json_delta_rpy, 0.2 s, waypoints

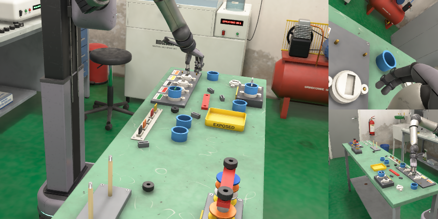R 480 -50 62, 1 -2 -100, 65 76 -1, 35, tips 13 15 105, 20 62 105, 5 63 105, -8 34 55. Base. Camera 579 -1645 576, -12 91 -40, 99 16 6

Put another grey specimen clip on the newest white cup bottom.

{"arm": {"position": {"x": 97.5, "y": -97.1, "z": 5.5}, "rotation": {"roll": 0.7, "pitch": 0.2, "yaw": -28.5}, "grip": 0.31, "thumb": {"thumb_x": 0.0, "thumb_y": 5.7, "thumb_z": -0.9}, "index": {"index_x": 0.0, "index_y": -5.6, "index_z": 0.0}, "middle": {"middle_x": 0.0, "middle_y": -5.9, "middle_z": -0.4}, "ring": {"ring_x": 0.0, "ring_y": 0.0, "ring_z": 0.1}}, "base": {"forward": 0.0, "left": -0.3, "turn_left": 0.0}}
